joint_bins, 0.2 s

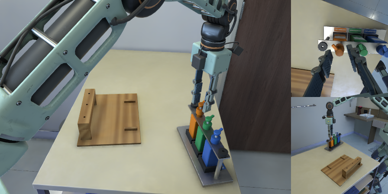R joints 3 49 12 66 -10 65 -157, 653 37 170, 0 0 -100, -25 -97 0, 39. Torso joints 382. Base. Camera 84 -286 623, 58 58 -57, 72 -70 2

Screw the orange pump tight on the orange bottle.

125 131 122 129 132 124 123 72 128 128 128 128
